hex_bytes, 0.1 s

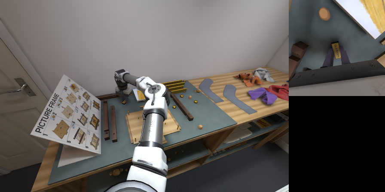R -150 563 624, 1 100 -1, 92 -1 -39, 21. Base. Camera 1430, 0 64 77, 100 0 0

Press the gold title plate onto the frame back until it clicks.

7FA8037CD800800800FFF800800800
